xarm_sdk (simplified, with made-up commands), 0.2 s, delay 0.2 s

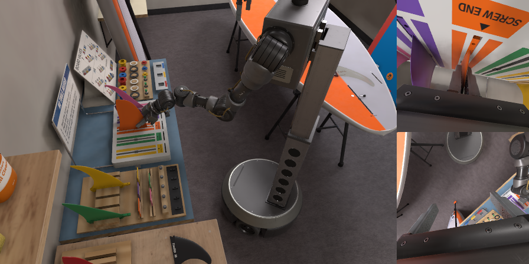R 302 -96 507, 0 0 -100, 0 100 0, 110. L 640 385 56, 60 46 -66, -60 80 0, 8. Base. Camera -126 1166 1105, 32 -60 -73, -89 -46 -1
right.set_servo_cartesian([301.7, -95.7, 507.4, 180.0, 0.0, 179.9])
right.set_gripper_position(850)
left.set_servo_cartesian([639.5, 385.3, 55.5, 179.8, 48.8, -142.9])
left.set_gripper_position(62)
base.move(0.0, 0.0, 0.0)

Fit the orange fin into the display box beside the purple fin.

right.set_servo_cartesian([302.0, -96.0, 507.4, 179.9, 0.0, 179.9])
left.set_servo_cartesian([640.1, 384.3, 55.5, 179.4, 48.4, -143.2])
left.set_gripper_position(201)
base.move(-0.2, 0.0, 0.0)
